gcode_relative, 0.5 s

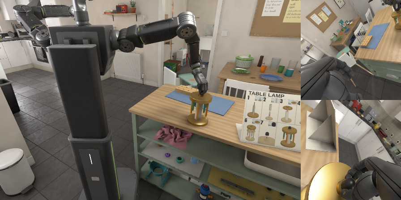R 130 -657 1043, 1 0 -100, -89 -45 -1, 19, tips 14 22 105, 21 54 105, 5 55 105, -8 36 47, -18 35 43. L 481 121 1332, -1 -2 -100, -46 89 -1, 37, tips 12 -14 105, 19 -64 105, 5 -64 105, -8 -34 55, -18 -33 50. Base. Camera -842 -379 1476, 89 4 -45, 4 -100 -1

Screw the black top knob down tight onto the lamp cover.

T1 G91 G1 X-0.7 Y0.2 Z-0.1 A-0.4 B-0.1 C20.4 S25.6
T1 M100 (thumb) 0.2 -12.8 2.3
T1 M100 (index) 1.3 7.6 1.2
T1 M100 (middle) 0.2 6.4 1.8
T2 G91 G1 X-0.3 Y0.4 Z0.1 A0.0 B0.0 C0.0 S37.2
